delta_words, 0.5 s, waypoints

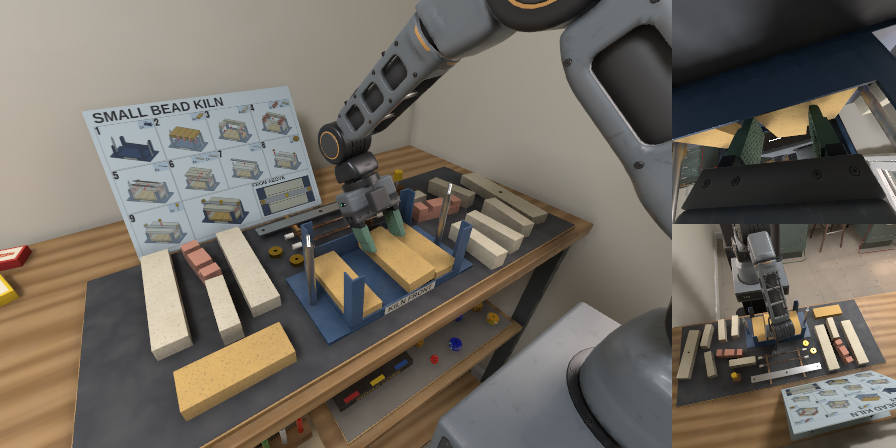R 81 342 448, 37 86 -36, 84 -14 52, 56. Base. Camera 410, -1 57 82, 100 1 0

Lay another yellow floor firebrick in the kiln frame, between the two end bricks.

R right 3 down 7 away 2 tipaway 0 close 14 B500500500
